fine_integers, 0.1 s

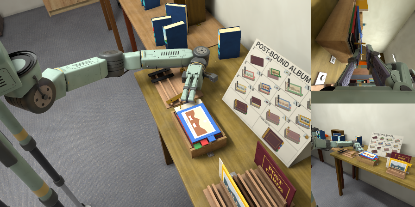R 671 -170 78, -75 -66 0, 0 0 100, 16. Camera 281 -781 817, 28 65 -71, 84 -53 -15
67145,-16992,7836,14640,-6661,-6641,1602

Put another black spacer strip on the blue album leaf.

67399,-16098,7829,14646,-6664,-6638,778
